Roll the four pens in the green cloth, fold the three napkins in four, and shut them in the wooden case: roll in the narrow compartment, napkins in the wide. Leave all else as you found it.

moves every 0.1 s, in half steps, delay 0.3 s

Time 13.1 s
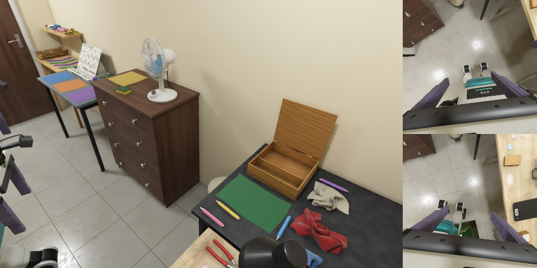C535 R374633347501600500544500410128e342597287 L325620407500600500544500410128e270589444

hold
R500496500 L500496500
R500488500e500488500 L500488500e500488500
R500476500e500474498 L500476500e500474502
R500464500e500462498 L500464500e500462502
R500456500e500458502 L500456500e500458498
R500446500e497456506 L500448500e499456490
R500452500e500458504 L500452500e499458492
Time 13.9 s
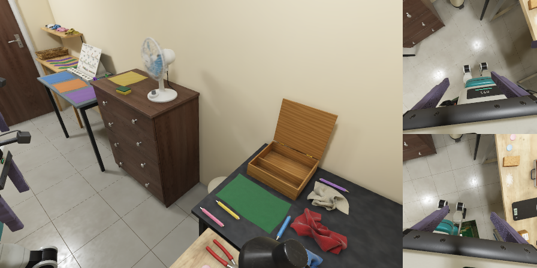C535 R374629347501600500544500410128e342594287 L325616407500600500544500410128e270586444

R500458500e500460500 L500458500e498458498
R500462500e500460500 L500460500e500458500
R500460500e500458500 L500458500e498458500
R500458500e500458500 L500458500e500458500
R500458500e500458500 L500458500e500458500
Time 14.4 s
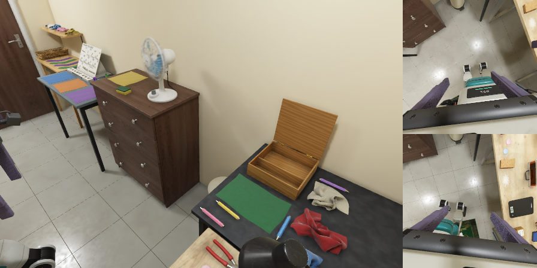C535 R374616348501600500544500410128e342583288 L325604407500600500544500410128e270575443

R500460500e500458500 L500460500e500460502
R500460500e500460500 L500460500e502460502
R500462500e500460498 L500462500e504462504
R500462500e500460498 L500462500e502460504
R500460500e500460500 L500460500e500460502
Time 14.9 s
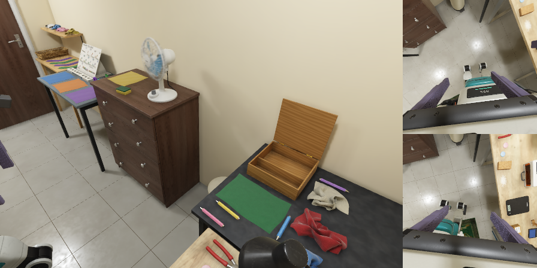C535 R374605348501600500544499410128e341571288 L325592407500600500544500410128e270563443

R500458500e500460500 L500460500e500460500
R500462500e500460500 L500462500e502462502
R500470500e500462496 L500470500e499462506
R500482500e503474494 L500482500e497472506
Re502490496
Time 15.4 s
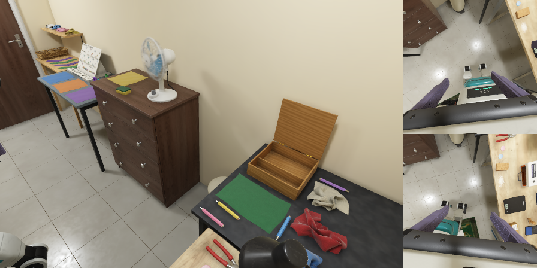C535 R374594347501600500544500410128e342560288 L325581407500600500544500410128e270552443

hold
hold
hold
hold
R502504500
R508518505498502498500
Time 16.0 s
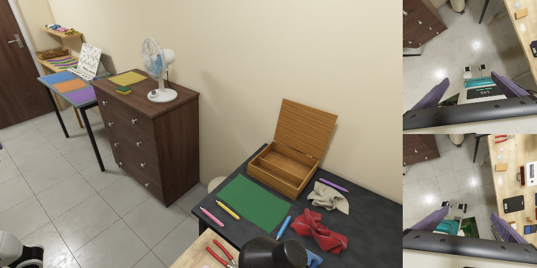C535 R374591347501600500544500410128e342555287 L325578407500600500544500410128e270546444

R517542510496504498500
R523568515496506496500
R527594515494508495500
R525614515495506493500
R516630516497504494500
R502642514498502496500
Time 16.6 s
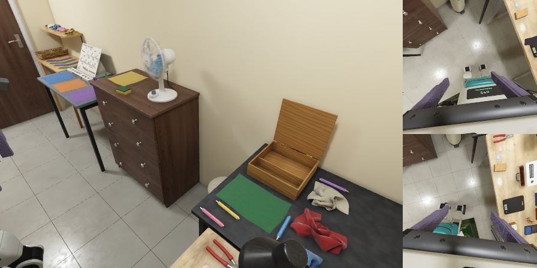C535 R377600350503600498542497409128e344556287 L325578407500600500544500410128e270546444

R485644510
R467638506502496500500
R453626503506494503500
R446610500507494507500
R444588500507494509500
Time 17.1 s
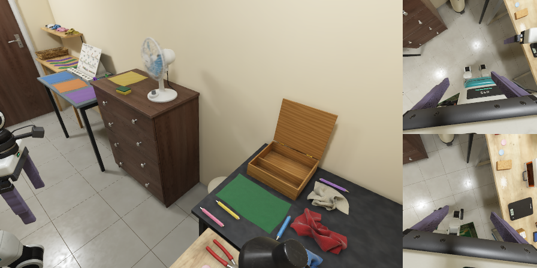C535 R380636353507600494538492408128e351562287 L325578407500600500544500410128e270546444

R450564499505496507500
R462540500505496507500
R480518500
R494506499
hold
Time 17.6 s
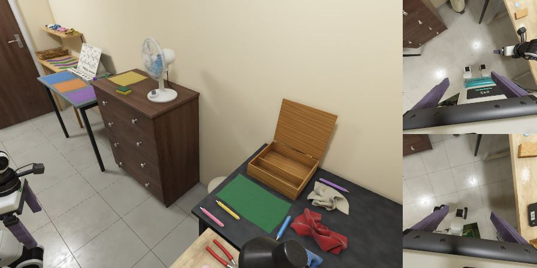C535 R366663353502600499544498410128e356567285 L325578407500600500544500410128e270546444

hold
hold
R502498500
R502498500500504500500
R504496498502510500500e490492495
R506494499506516501500
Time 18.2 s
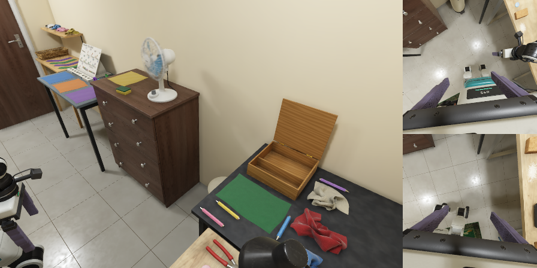C535 R363666353500600500545500411128e357568285 L325578407500600500544500410128e270546444

R510490499508524501500e484496480
R512488497510532501500e481494476
R516484500514538502500e477496471
R518482500518544504500e474498465
R522478500519550506500e470502461
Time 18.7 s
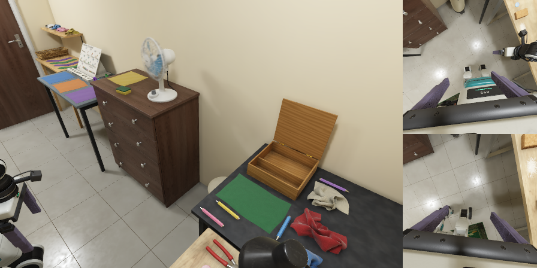C535 R365665353499600504534504406128e354567282 L325578407500600500544500410128e270547444

R526474503523556509500e468504458
R528470505527562511500e465506454
R532464505531566513500e463512452
R534460506534568516500e461518449
R537456508538570520500e462524447
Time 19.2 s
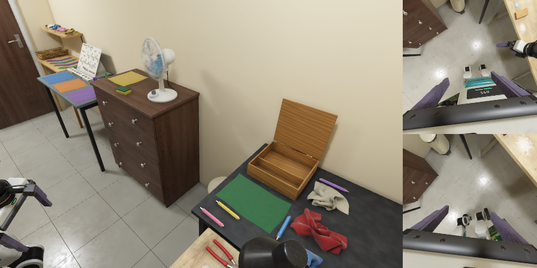C535 R370659353500598521490521403128e347567272 L325578407500600500544500410128e270547444

R539452508542572525500e463530450
R541448509547572531500e463536450
R541444509550572536500e465542450
R545440509554570540500e471550455
R545438509557566545500e477556457
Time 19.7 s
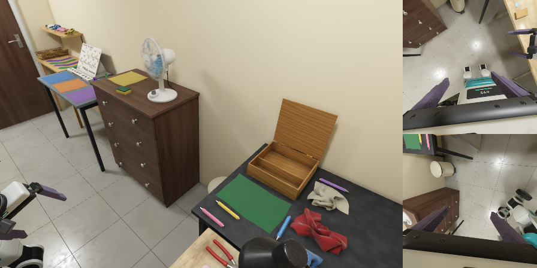C535 R380648355507585552429541442128e337573258 L325578407500600500544500410128e270546444

R546438507561562549500e480560462
R548438505564556555500e489562469
R546440505564550559500e495564473
R546442507564546561500e502564480
R543448509565538564500e509562487
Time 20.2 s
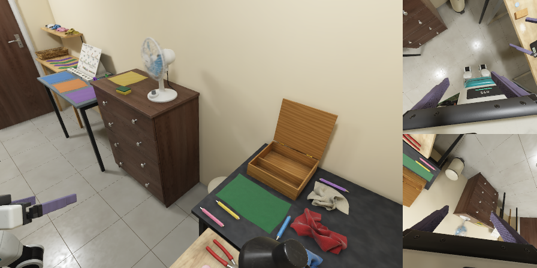C535 R392631358521555581402514516128e330587245 L325578407500600500544500410128e270546444

R541454511565532567500e517564492
R539460512561526569500e524562499
R536466518557520567500e530550505
R534472524555516566500e533542508
R529478527551512566500e537536512
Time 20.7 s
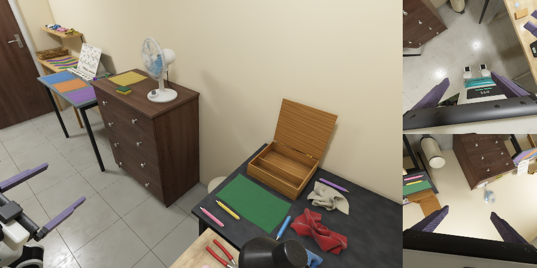C535 R404616360534518592430439538128e331605241 L325578407500600500544500410128e270546444

R525482531547508564500
R522488535544504561500
R520492538540502559500e540516522 Le500498500
R516496538534502556500e540508524
R514498542530502556500e538500524 Le500500502
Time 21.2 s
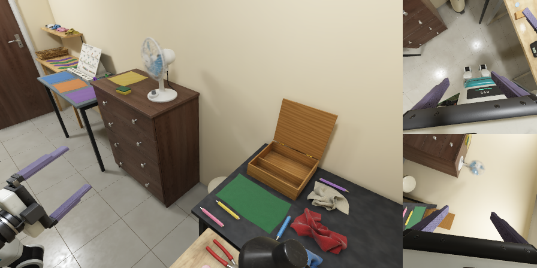C535 R412609366542497591488401502128e341616244 L325578407500600500544500410128e270547444

R510506539525500549500e536498524
R508504535521500543500e530492521 Le500502502
R507506531518500540500
R505506529514500536500
R503508525513502532500e518492516
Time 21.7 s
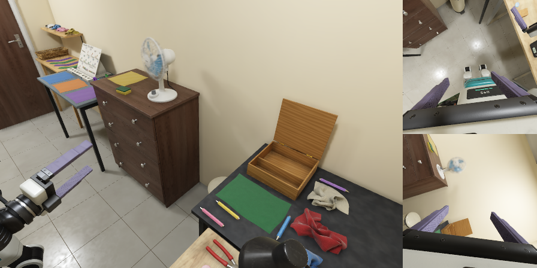C535 R416608377546493588538412473128e351619251 L325578407500600500544500410128e270546444

R504508521511502525500e517488514 Le500498502
R502506516508502521500
R503504512504502517500
R501504510503502512500
R501504506503500508500
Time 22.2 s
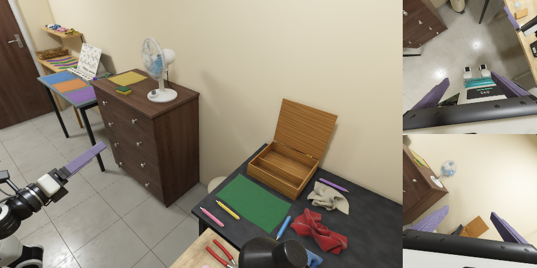C535 R417610384549496587564433461128e357616256 L325578407500600500544500410128e270546444

hold
hold
hold
R500500502
R502502504502502504500
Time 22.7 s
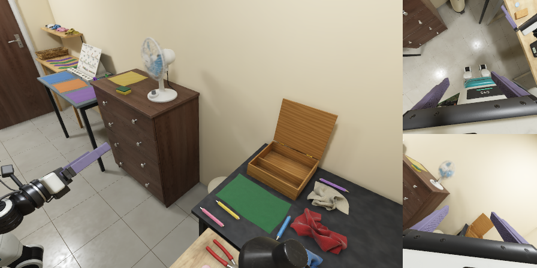C535 R418611387550499587570442459128e359614258 L325578407500600500544500410128e270546444

R501504510503502510500
R500506520506502519500
R501512528507504527500
R500520534508506537500
R495530542507506545500
R489542549506508551500
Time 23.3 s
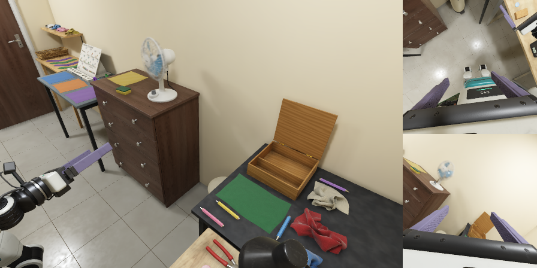C535 R418612389551500586574448457128e360614260 L325578407500600500544500410128e270546444

R478554552502510557500e533472550
R464570552497512562500
R450582549491512565500
R433594543483514567500
R416598531477514564500e526470573
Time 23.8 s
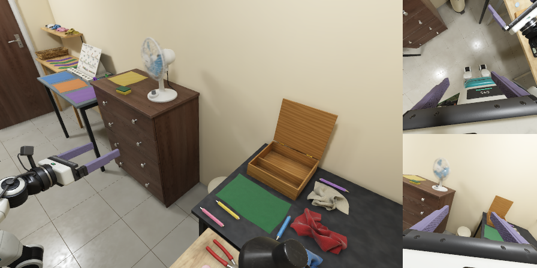C535 R416621401553519583585487449128e368610271 L325578407500600500544500410128e270546444

R400600517471514563500e520466573
R387600500463516558500e516464574
R381592483458516554500e512468576
R379580467455514547500e506468571
R382566453453512541500e501468566
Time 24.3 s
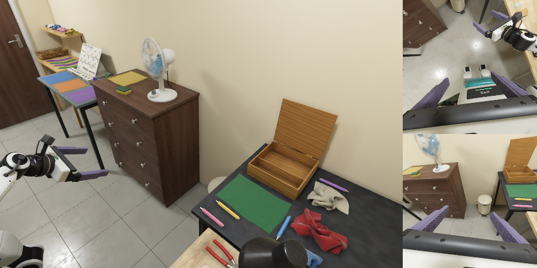C535 R396646411539561569572526436128e376602289 L325578407500600500544500410128e270546444

R391552444454510535500e497472562
R402538441457510529500e496478556
R416524444459508524500e494480552
R431516448466506518500
R448508458472504513500
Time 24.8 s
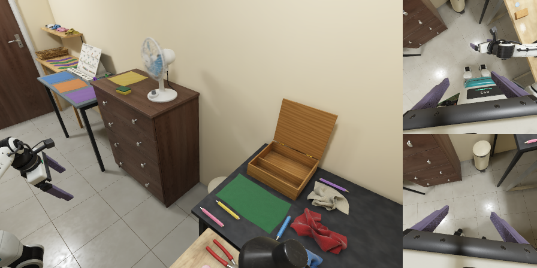C535 R364667400514594531552520417128e377593308 L325578407500600500544500410128e270547444

R465504470481502508500
R482500484489502505500
R493500493
hold
hold
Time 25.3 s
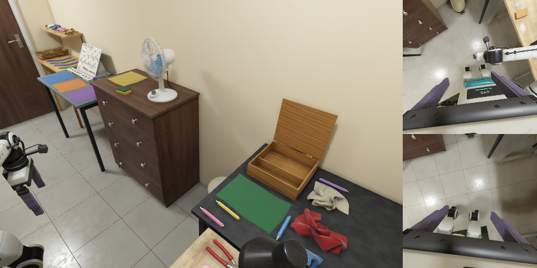C535 R348671388501600502545501411128e375590318 L325578407500600500544500410128e270547444

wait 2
L504500500500498500500
L508502499498492498500
L514504500498486496500
L518504498497482494500
L525506497495478491500
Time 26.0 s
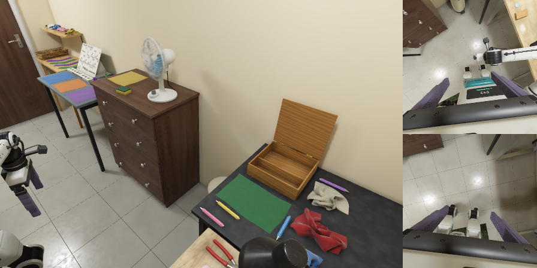C535 R347671387500600500544500410128e375590318 L325578407500600500545500411128e270547444

L530508499493472489500
L536508500493466489500
L542506499491462487500e503504508
L546506499489458487500e505506513
L550506499486454484500e501504512
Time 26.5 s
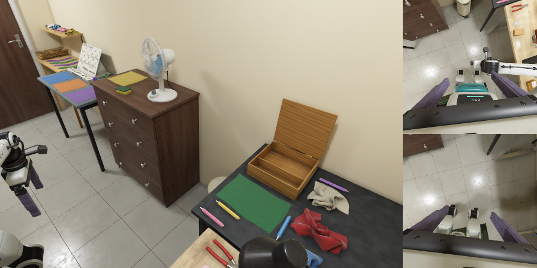C535 R347671387500600500544500410128e375590318 L332580407508600496563492423128e270547445

L556506502484450484500e499504510
L560504503482448484500e499504510
L564504505478446483500e501504512
L566502505474442481500e498506514
L568500507472440481500e498506514
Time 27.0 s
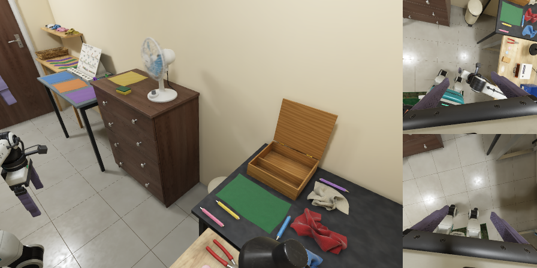C535 R347671387500600500544500410128e375590318 L346581407524597491587475458128e270548447

L569496510468440482500e499504512
L571492510464440482500e500504514
L571490512460440482500e498506514
L569488514456440481500e498508514
L567486515454442483500e498508516
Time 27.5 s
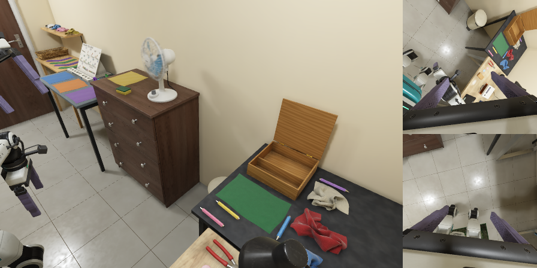C535 R347671387500600500544500410128e375590318 L364581409546588487588457519128e271549450

L567482515450444482500e498506516
L565480517446448482500e498506516
L559478516443450484500e496508516
L554476518441454484500e498508516
L551476516437458483500e498508516
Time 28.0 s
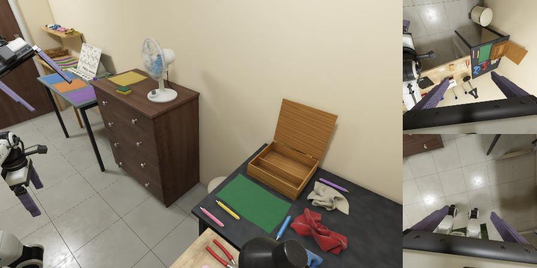C535 R347671387500600500544500410128e375590318 L383578414568571483554467577128e271551454

L547474515435462485500e498508514
L543472515435466487500e498508514
L537472512435472487500e498506514
L531472511437476487500e499506512
L527472511437480489500e499508512
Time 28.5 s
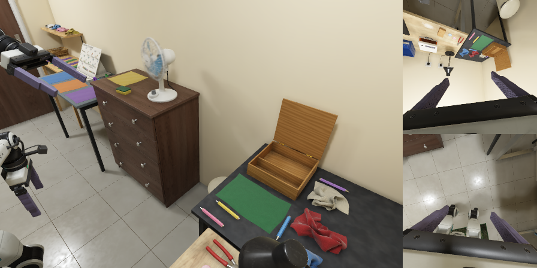C535 R347671387500600500544500410128e375590318 L397571418585548479515514598128e271553458

L523474511437484491500e499508512
L517474508439488491500e499506512
L513476507440492493500e499506510
L510476505442496494500e499506510
L506478505446498494500e499506510
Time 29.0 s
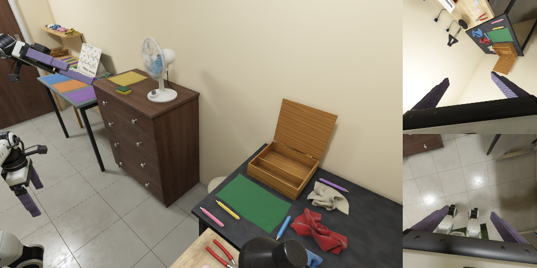C535 R347671387500600500544500410128e375590318 L405563421594525475502567574128e271555461

L502480502450500497500e499506508
L500482502452502499500
L500484502456504499500
L498486502460506498500
L496488502464506498500e499504506
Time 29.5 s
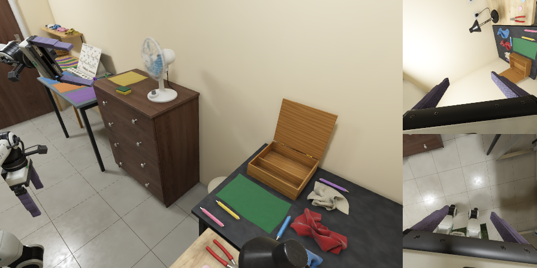C535 R347671387500600500544500410128e375590318 L406557422595505470505595532128e270557464

L496488500470506499500e498498500
L494490497474506499500e498500500
L496494500478506502500e500502504
L496494502482504500500
L498496500488502501500
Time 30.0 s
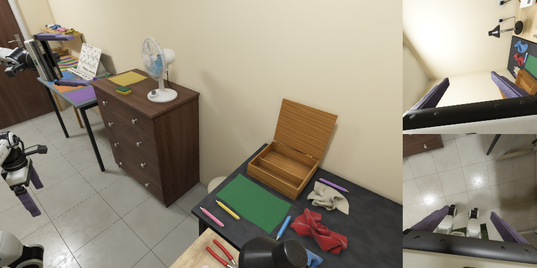C535 R347671387500600500544500410128e375590318 L406554423593492465508600498128e270558466

L498498498494502501500
L500498500496502500500
hold
hold
hold
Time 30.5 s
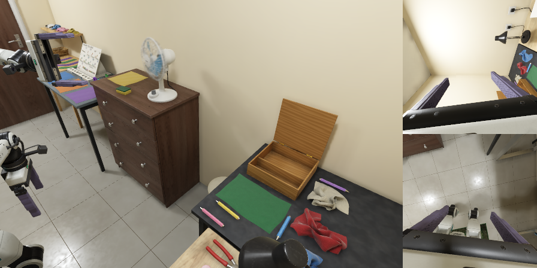C535 R347671387500600500544500410128e375590318 L405553422592488463507599485128e270558466

hold
L500498500498500500500
L498496498494502499500
L496492496488502501500
L494488497482504500500
L492482495476504497500e501508508
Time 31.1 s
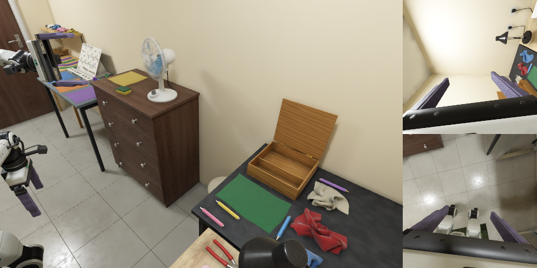C535 R347671387500600500544500410128e375590318 L405552423592487463507598483128e270559467

L492480499470504499500
L494478503466504498500
L493476509462504498500e504514515
L492476515458504499500e504520521
L493476525454502501500e502520520
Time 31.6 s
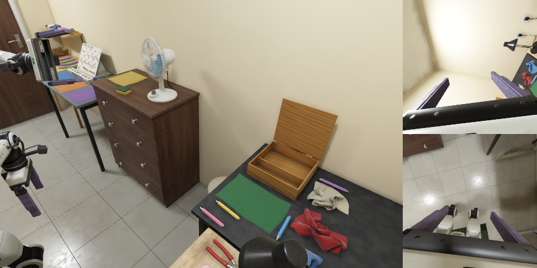C535 R347671387500600500544500410128e375590318 L403549422591479464507593465128e270560468

L494480534450498501500e502518518
L495486544447496502500e502518518
L498496556445494506500e500520518
L499508564443492508500e500522520
L500522570442488512500e500524520
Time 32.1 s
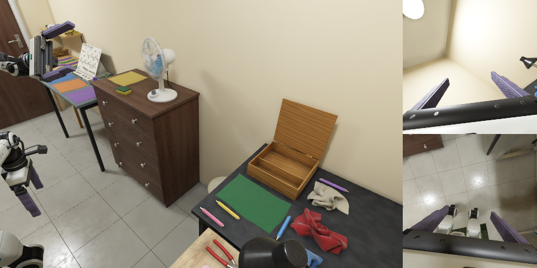C535 R347671387500600500544500410128e375590318 L401542427590465474508571430128e271564473

L502540573442486516500e500522520
L500558572443484520500e500524520
L498576570445484524500e498524520
L495596568447482528500e496524518
L489612559448482535500e498526518
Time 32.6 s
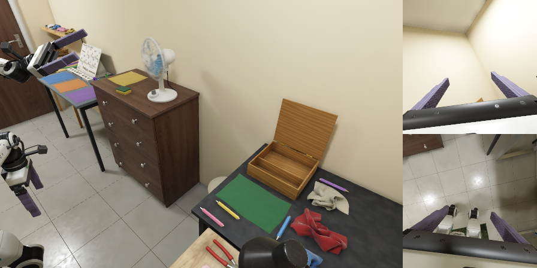C535 R347671387500600500544500410128e375590318 L401546445594466502512525404128e271570478

L482630554453480541500e498528520
L473646547459480546500e498528518
L463660542464482552500e498530518
L452670535468484557500e500534518
L437674525473486561500e502536518
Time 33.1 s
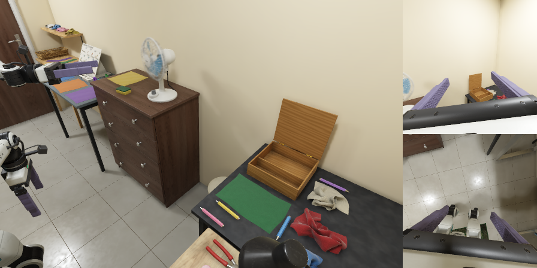C535 R347671387500600500544501410128e375590318 L398574462596501528528482406128e270578483

L422674516477490566500e502538516
L411668506480496568500e502538516
L400656497480502568500e500538514
L395638488481506566500e501536512
L393616482483510563500e503534510
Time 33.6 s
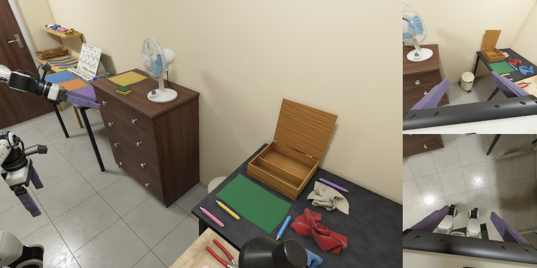C535 R347671387500600500544501410128e375590318 L383619470575558533553479418128e269588489

L396594478484512557500e503530508
L404576477482512550500
L416558477483514542500
L428542478484512534500
L441528484487510527500
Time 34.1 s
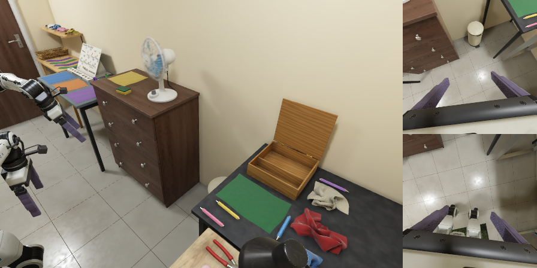C535 R347671387500600500544501410128e375590318 L355655467530594516554497416128e269597492

L459518487490508519500
L477510491495506511500
L488504497497502506500
hold
hold
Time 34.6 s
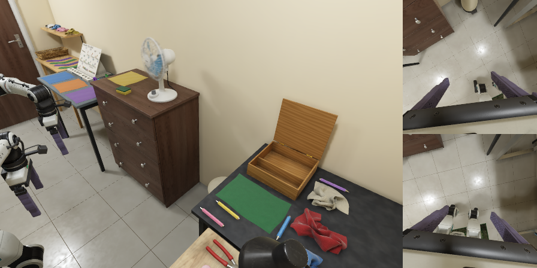C535 R347671387500600500544500410128e375590318 L337665461503600501545500411128e268602494

L520494484
L538486466
L552480451
R500500500 L558476444
L565472439
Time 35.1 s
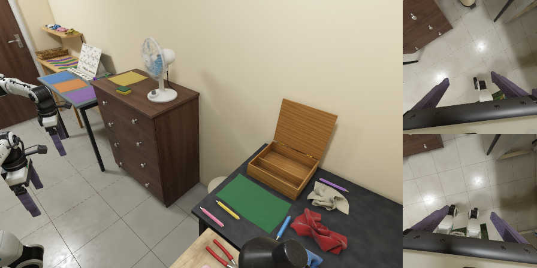C535 R347671387500600500544500410128e375590318 L336665460500600500544500410128e269602493

L569472435
L567474437
L563474441
L554478450
L543482460
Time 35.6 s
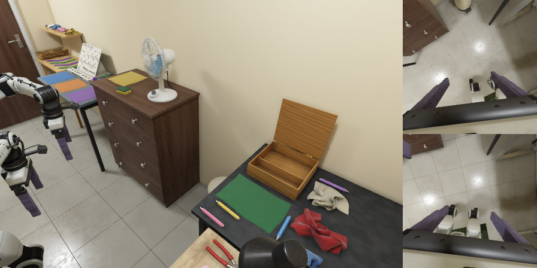C535 R347671387500600500544500410128e375590319 L353659444500600500544500410128e289597483

L524490479
Le505490490
hold
hold
hold
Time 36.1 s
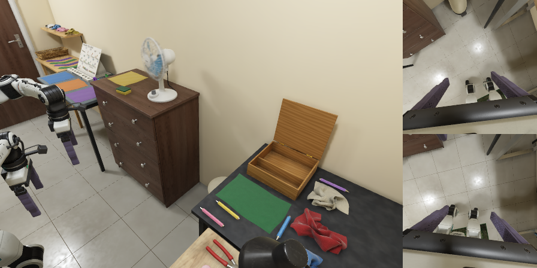C535 R347671387500600500544500410128e375590319 L366653432500600500544500410128e303595472

B504500501
B511500503
B520500505
B528500507
B535500508
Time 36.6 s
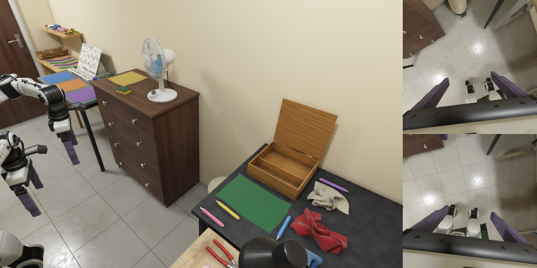C535 R347671387500600500544500410128e376590319 L366653433500600500544500410128e303594472

B542500510
B548501512
B554501513
B559501514
B563501515
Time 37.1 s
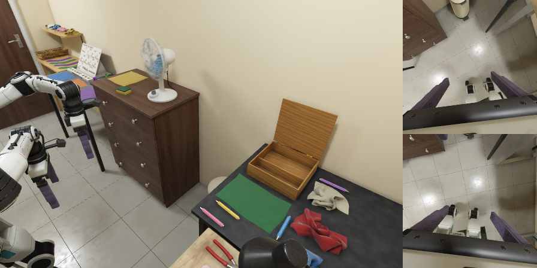C535 R361671397500600500547500412128e391590329 L379653443500600500547500412128e314594480

B566501516
B568501517
B570501518
B571501518
B570501517
